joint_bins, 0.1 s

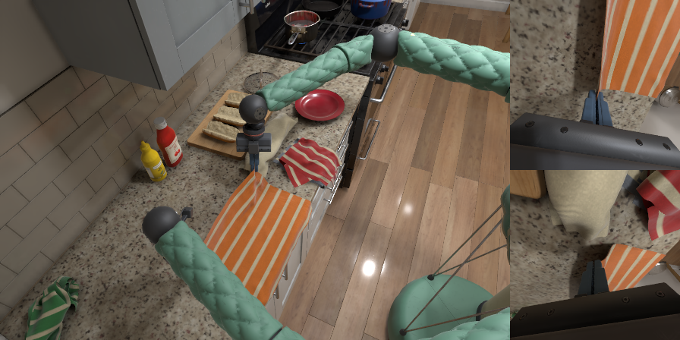R joints 88 27 -94 79 103 -72 121, 906 -10 520, -5 32 -95, -95 -31 -5, 2. L joints 74 39 -67 69 78 -102 -71, 953 362 520, -10 -3 -99, -98 14 10, 2. Torso joints 716. Base. Camera 594 642 1366, 28 -58 -76, -94 -34 -8

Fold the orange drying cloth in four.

129 131 127 137 121 132 131 0 125 133 130 138 127 132 132 0 128 128 128 128
